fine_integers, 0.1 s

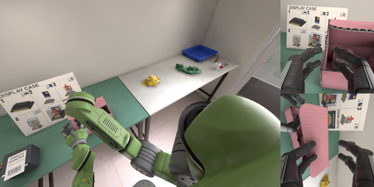R 580 -42 265, 72 -4 -69, 69 -5 72, 53, tips 18 -34 147, 18 35 147, -18 35 146, -18 -35 146. L 582 61 149, 97 1 -24, 2 -100 2, 25, tips 19 21 146, 18 -20 147, -18 -24 146, -18 21 147. Base. Head -37 45. Camera 98 -49 725, 57 -42 -71, -60 -80 0
58026,-4182,26475,17944,16820,7213,5263,1836,-3401,14679,1842,3462,14672,-1842,3487,14638,-1842,-3473,14636,58165,6106,14935,24679,468,19347,2521,1893,2104,14633,1842,-2017,14659,-1842,-2359,14610,-1842,2069,14681,0,0,0,-6422,7834

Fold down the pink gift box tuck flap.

57977,-4159,26482,17937,16815,7201,5420,1835,-3460,14708,1842,3412,14648,-1842,3521,14631,-1842,-3495,14636,56021,7394,15265,24781,-562,18827,2712,1897,2184,14631,1842,-2187,14660,-1842,-2270,14611,-1842,2225,14682,8,1,-3,-6395,7830
